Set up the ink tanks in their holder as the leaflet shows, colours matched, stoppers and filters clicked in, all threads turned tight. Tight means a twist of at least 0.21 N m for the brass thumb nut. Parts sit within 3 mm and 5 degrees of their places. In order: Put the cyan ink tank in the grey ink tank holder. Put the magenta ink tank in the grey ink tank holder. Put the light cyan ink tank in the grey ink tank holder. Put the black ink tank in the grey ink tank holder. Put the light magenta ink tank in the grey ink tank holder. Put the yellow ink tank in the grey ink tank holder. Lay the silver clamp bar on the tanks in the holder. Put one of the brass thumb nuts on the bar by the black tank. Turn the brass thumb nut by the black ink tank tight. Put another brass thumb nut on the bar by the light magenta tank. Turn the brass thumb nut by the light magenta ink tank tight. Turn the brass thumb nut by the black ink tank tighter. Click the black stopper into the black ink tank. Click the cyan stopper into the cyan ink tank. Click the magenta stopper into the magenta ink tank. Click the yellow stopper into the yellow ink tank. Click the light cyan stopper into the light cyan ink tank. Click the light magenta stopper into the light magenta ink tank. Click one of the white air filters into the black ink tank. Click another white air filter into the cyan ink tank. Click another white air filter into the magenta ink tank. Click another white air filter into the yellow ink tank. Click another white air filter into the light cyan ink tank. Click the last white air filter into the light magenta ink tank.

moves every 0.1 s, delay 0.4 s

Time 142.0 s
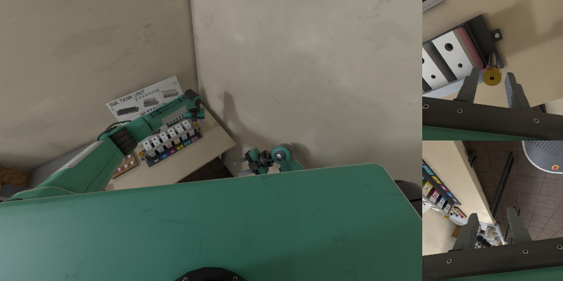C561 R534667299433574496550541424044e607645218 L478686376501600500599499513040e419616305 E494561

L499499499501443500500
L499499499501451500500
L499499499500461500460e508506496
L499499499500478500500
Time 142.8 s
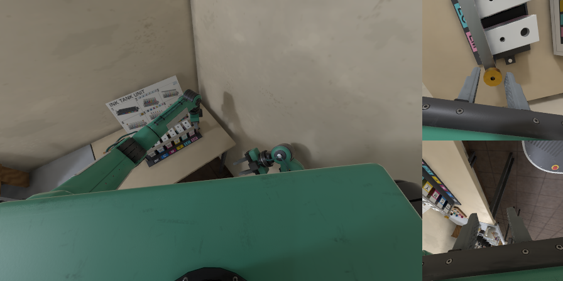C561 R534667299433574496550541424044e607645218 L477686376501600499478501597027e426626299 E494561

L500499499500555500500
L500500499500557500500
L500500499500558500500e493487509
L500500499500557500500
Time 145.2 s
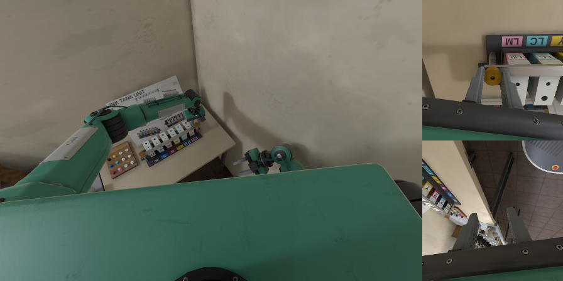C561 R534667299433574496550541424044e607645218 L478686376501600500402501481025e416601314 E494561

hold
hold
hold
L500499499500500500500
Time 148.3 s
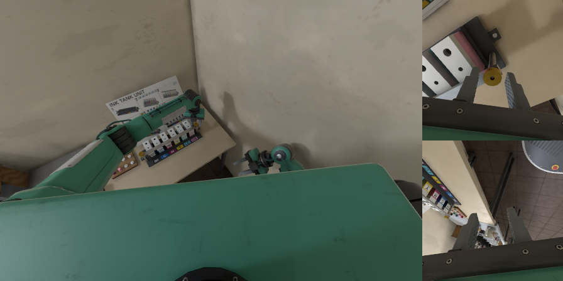C561 R534667299433574496550541424044e607645218 L477686375501600500599499513040e419616305 E494561

L499499498500442500500
L499499499500444500500e509509494
L500499499500451500500
L500499499501462501460
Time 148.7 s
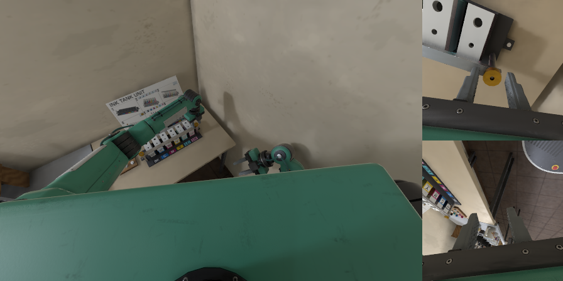C561 R534667299433574496550541424044e607645218 L477686376501600500552500585040e422621302 E494561

L499499499501477501500
L499499499500494500500
L499499499500517500500
L499499499500536500500
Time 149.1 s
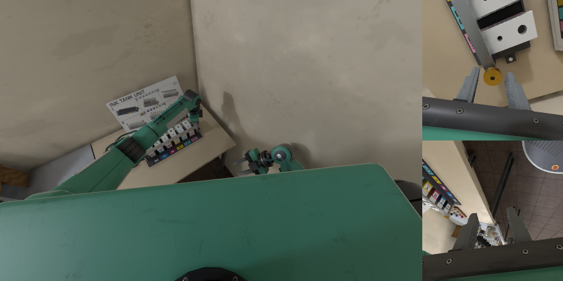C561 R534667299433574496550541424044e607645218 L477686376500600500481500598028e426626299 E494561

L499499499500548500500e491488509
L499499499500555500500
L499499499500557500500
L499499499500558500500
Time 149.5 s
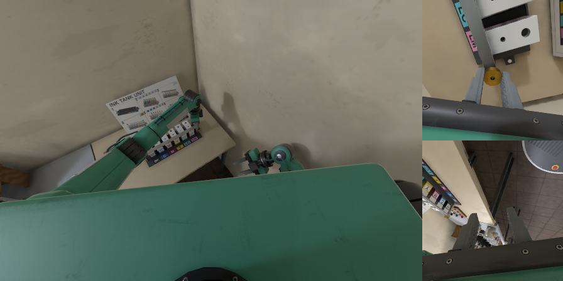C561 R534667299433574496550541424044e607645218 L477686376500600500501500600025e425625300 E494561

L500499499500559500500e493486510
L500499499499557500500
L500499499499558500500
L500499499500559500500
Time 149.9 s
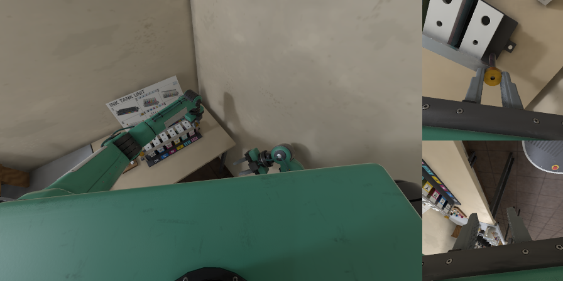C561 R534667299433574496550541424044e607645218 L477686376500600500577499564025e421620303 E494561

L500499499500559500500e497487508
L500499499500558500500
L500499499500557500500
L500499499500558500500
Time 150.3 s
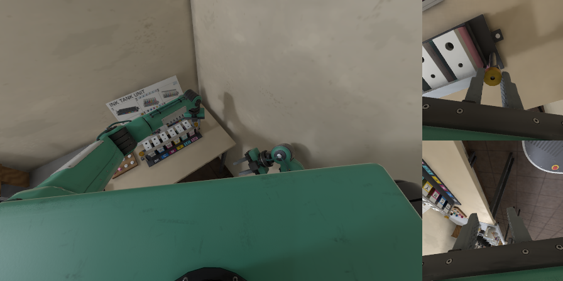C561 R534667299433574496550541424044e607645218 L478686376501600500598499482025e418614306 E494561

L500499499500558500500
L500499499500558500500e500488508
L500499499500558500500
L500499499500558501500
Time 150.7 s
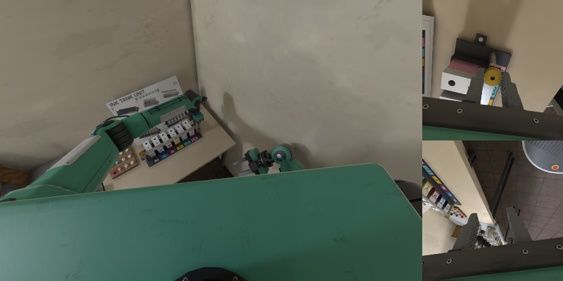C561 R534667299433574496550541424044e607645218 L478686376501600500548500412025e416610309 E494561

L500499499500558501500
L500499499500557500500
L500499499499557500500e502490506
L500499499499558500500
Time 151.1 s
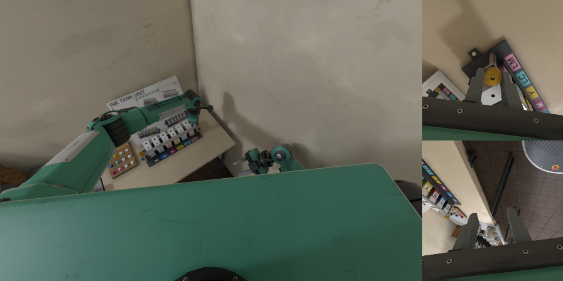C561 R534667299433574496550541424044e607645218 L478686376501600500462500407025e416605311 E494561

L500499499500558500500
L500499499500557500500
L500499498500551500500
L500499499500541500500e503493504
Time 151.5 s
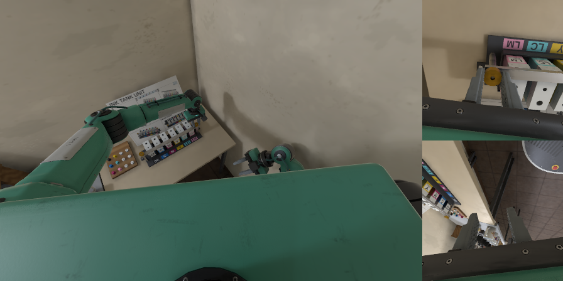C561 R534667299433574496550541424044e607645218 L478686376501600500409501459025e415602313 E494561

L500499499500524501500
L500499499500508501500
hold
L500498499500500500500
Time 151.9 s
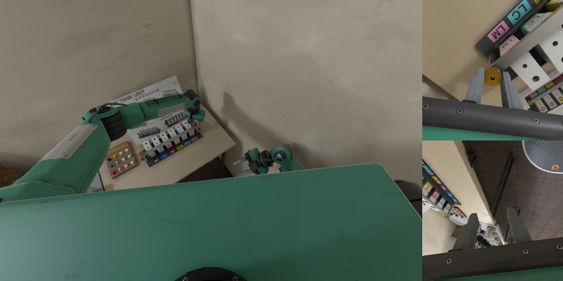C561 R534667299433574496550541424044e607645218 L478686375501600500410501544025e415599315 E494561

hold
L500498499500499500515
hold
L500499499500496500500
L499499499500481500500
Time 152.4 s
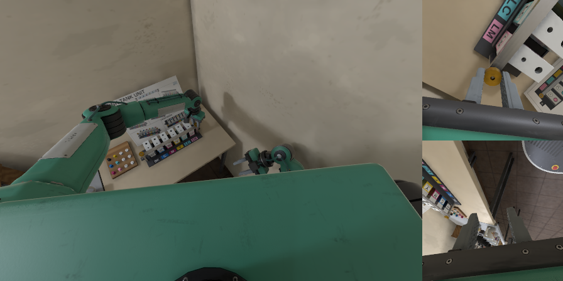C561 R534667299433574496550541424044e607645218 L478686375501600500413501550025e416598315 E494561

L499499498500464500500
L499499498500452500500
L499500499501445500500e502506498
L499500499501443500500
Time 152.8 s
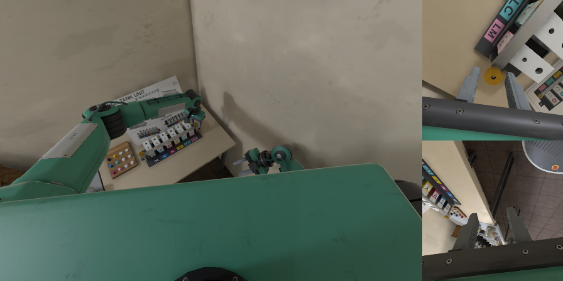C561 R534667299433574496550541424044e607645218 L478686375501600500408501538040e416599315 E494561

L499499499500442500500
L499499499500442500500
L500499499500441500500e503507497
L500499499500443500500
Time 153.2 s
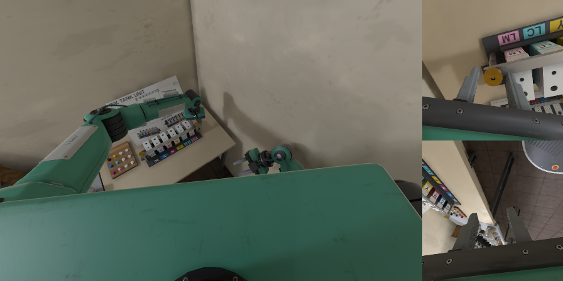C561 R534667299433574496550541424044e607645218 L478686375501600500408501461040e415602313 E494561

L499499499501443500500
L499500498501442500500
L499499499500442500500e504508496
L500499499500442500500
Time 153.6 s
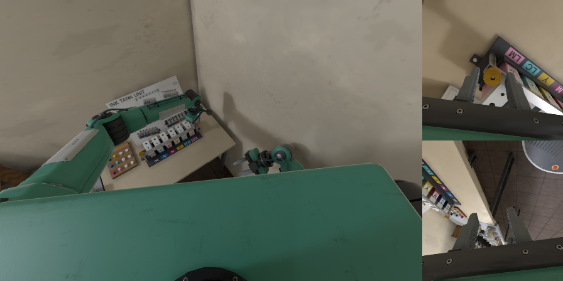C561 R534667299433574496550541424044e607645218 L478686376501600500472500404040e416605311 E494561

L500499499500442500500
L500500498500441500500
L499499499500442500500e505509496
L499499499500443500500
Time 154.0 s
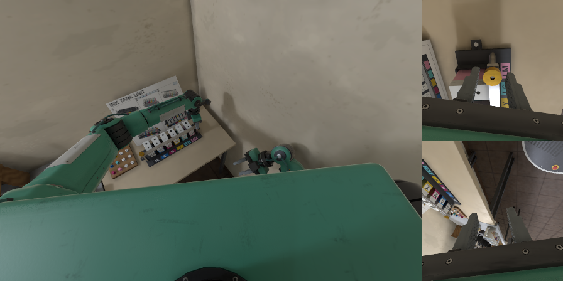C561 R534667299433574496550541424044e607645218 L478686376501600500556500417040e417610309 E494561

L499499499501442500500
L499499499501442500500
L499499499500443500500e507509495
L500499498500443500500
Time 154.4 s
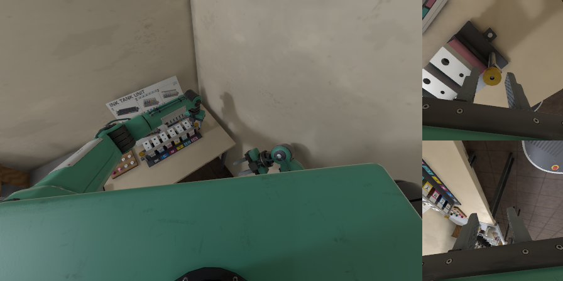C561 R534667299433574496550541424044e607645218 L478686376501600500600499491040e418614306 E494561

L500499499500442500500
L500500499500442500500
L499499499501443501500e509510494
L499499498500451501500
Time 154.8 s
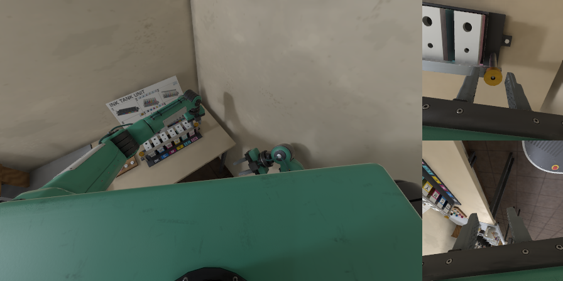C561 R534667299433574496550541424044e607645218 L477686376501600500570500571040e421619303 E494561

L499499499500461500460
L499500499501477500500
L500499499501494500500
L500499499500517500500
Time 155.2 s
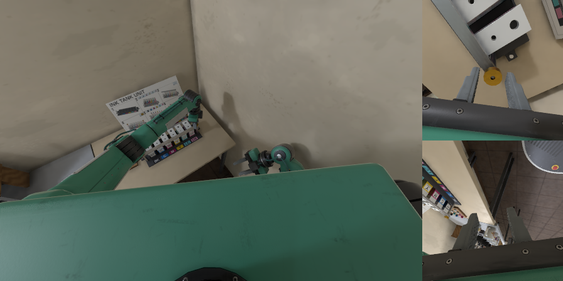C561 R534667299433574496550541424044e607645218 L477686376500600499495501600040e425624300 E494561

L500499499500536500500e493490507
L500499499500548500500
L500499499500555500500
L500499499500558500500
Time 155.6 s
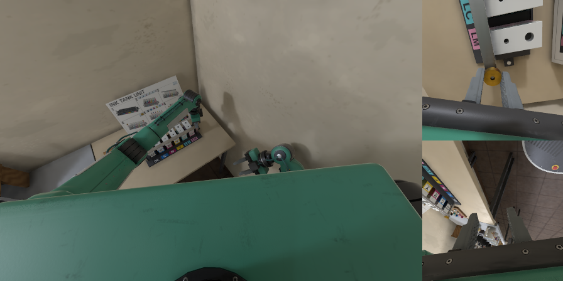C561 R534667299433574496550541424044e607645218 L477686376500600500485500599025e425625299 E494561

L500499499500558500500e492486509
L500499498500558500500
L500499498499558500500
L500499498499558500500
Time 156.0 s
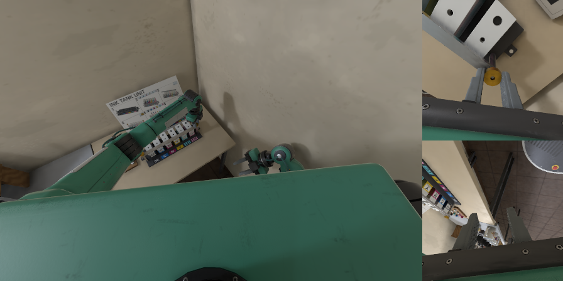C561 R534667299433574496550541424044e607645218 L477686376500600500560500580025e422621303 E494561

L500499498500558500500e496487508
L500499498500558500500
L500499498499558500500
L500499498499558500500
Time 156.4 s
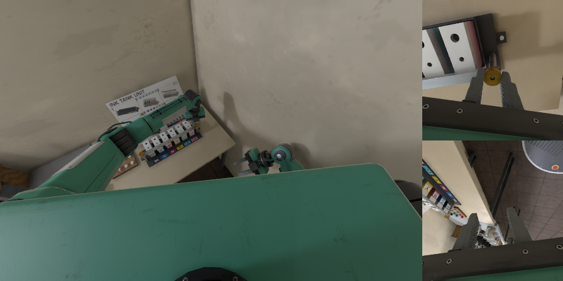C561 R534667299433574496550541424044e607645218 L478686376501600500600499503025e419615306 E494561

L500499499500558500500
L500499499500558500500e499488507
L500499499500557500500
L500499499500558500500
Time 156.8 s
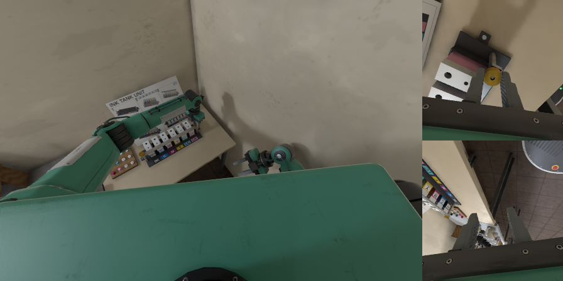C561 R534667299433574496550541424044e607645218 L478686375501600500566500425025e417611308 E494561

L500499499500558501500
L500499499500559501500
L500499499499557500500e502490506
L500498499499558500500
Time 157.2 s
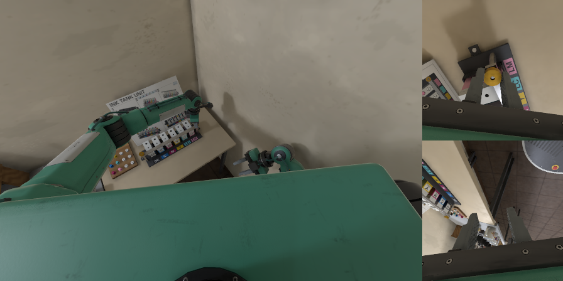C561 R534667299433574496550541424044e607645218 L478686376501600500485500401025e416606311 E494561

L500498499500558500500
L500498499500557500500
L500498499500558500500e503491506
L500498499500551500500
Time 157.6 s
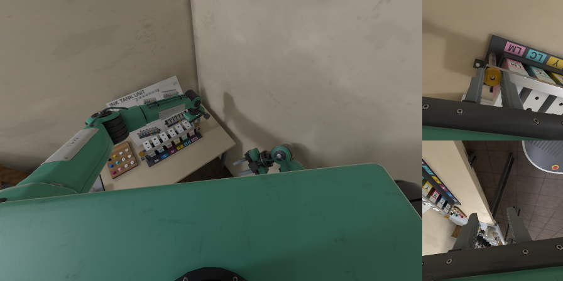C561 R534667299433574496550541424044e607645218 L478686375501600500413501450025e416602313 E494561

L500498499500541500500
L500498499500524500500
hold
hold
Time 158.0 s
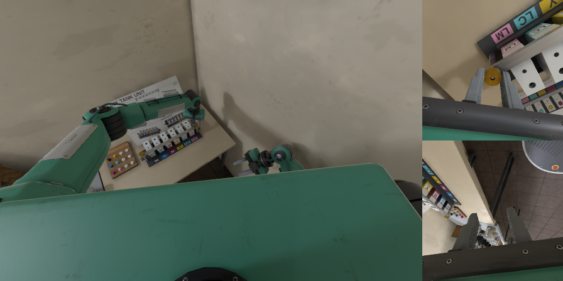C561 R534667299433574496550541424044e607645218 L478686375501600500405501530025e415599315 E494561

hold
L501498499500500500515
L501498499500496500500
L500498499500481500500
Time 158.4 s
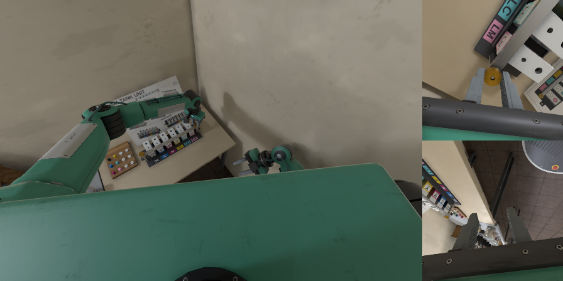C561 R534667299433574496550541424044e607645218 L478686375501600500413501550025e415598315 E494561

L499499499500464500500
L498500499500452500500e502504499
L498500499500445500500
L499499499501443500500
L500499499500442500500
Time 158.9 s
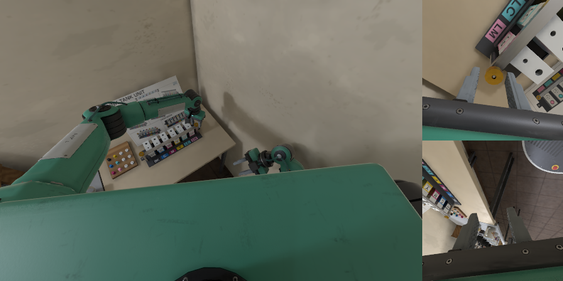C561 R534667299433574496550541424044e607645218 L478686375501600500405501531040e415600314 E494561

L499499499500442500500
L499500499500442501500e503507497
L499500499500442501500
L500499499501443500500
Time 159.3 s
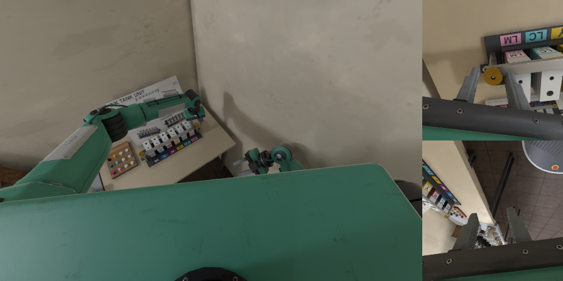C561 R534667299433574496550541424044e607645218 L478686375501600500413501451040e415603313 E494561

L500499498501443500500e502508495
L499499499500442500500
L500499499500441500500
L500500498500442500500e504509495
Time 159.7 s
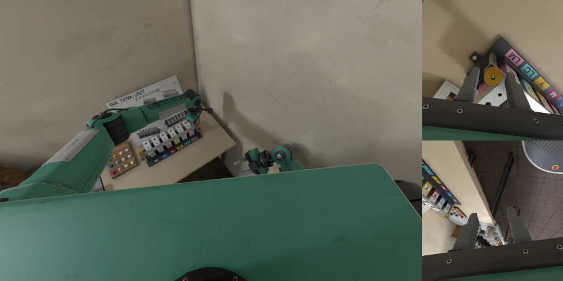C561 R534667299433574496550541424044e607645218 L478686376500600500483500401040e416606311 E494561

L499499499501443500500
L499499499501442500500
L499499499500442500500
L499500499500442500500e506510495
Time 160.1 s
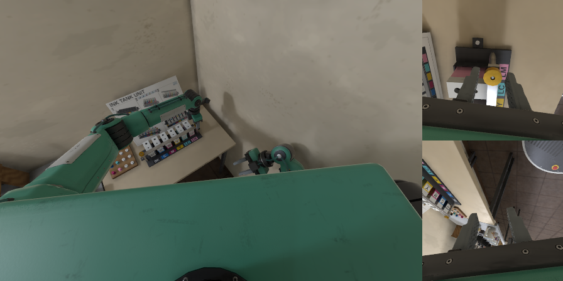C561 R534667299433574496550541424044e607645218 L478686376500600500565499424040e417610309 E494561

L499500499500442500500
L500499499501442500500
L500499498501442500500e507510494
L500499498500442500500
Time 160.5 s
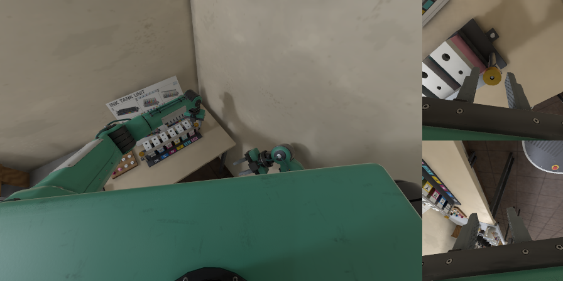C561 R534667299433574496550541424044e607645218 L477686376501600500600499503040e419615306 E494561

L499499499500442500500
L499500499500444500500
L499500498500451500500e508509494
L500499499501461501460
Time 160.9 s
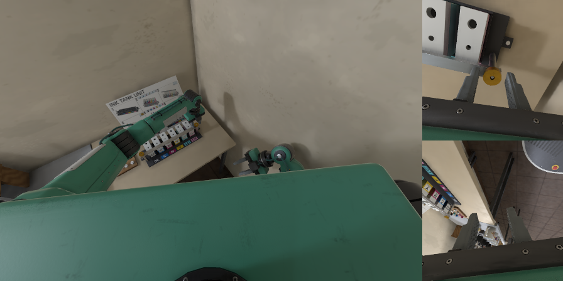C561 R534667299433574496550541424044e607645218 L477686376501600500562500579040e422620303 E494561

L499499499501477501500
L499499499500491500500
hold
hold
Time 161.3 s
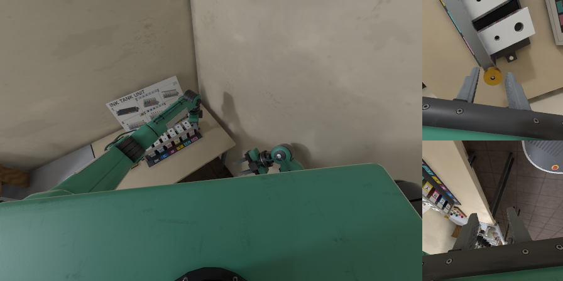C561 R534667299433574496550541424044e607645218 L477687376501600499488501599040e425625300 E494561

hold
hold
L499499499500518500500
L499499499500536500500
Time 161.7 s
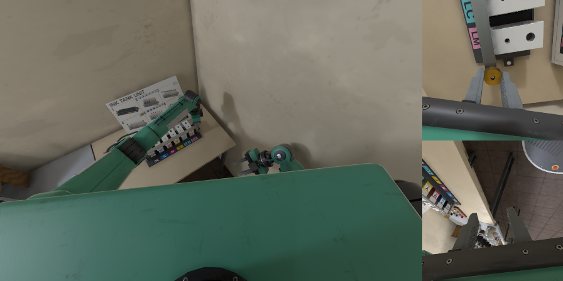C561 R533667299433574496550541424044e607645218 L477687376501600500474500596025e426625299 E494561

L499499499500546500500e491489509
L499499499500552500500
L499499499500554500500
L499499499500554500500
L499499499500555500500e495486509
